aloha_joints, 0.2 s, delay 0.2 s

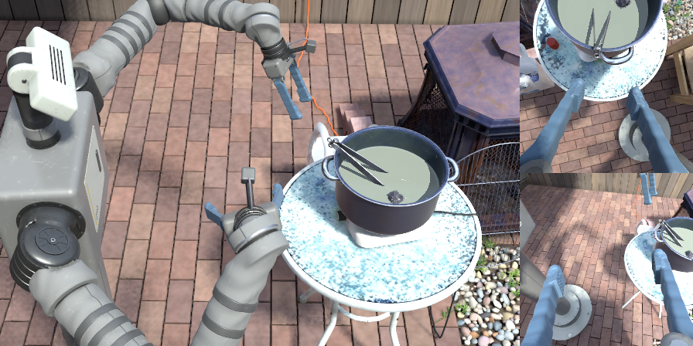R joints 64 49 -21 111 -92 111 -73, 422 -156 544, -6 85 -53, 97 16 15, 124. L joints 102 64 -89 104 -115 90 -11, 587 322 382, 38 -19 -90, -42 -91 1, 61. Camera 391 -1096 1578, 5 70 -71, 100 -6 0
[1.775, 1.120, -1.548, 1.816, -2.012, 1.579, -0.189, 0.50, 1.109, 0.857, -0.373, 1.932, -1.604, 1.936, -1.270, 1.00]

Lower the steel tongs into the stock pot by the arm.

done
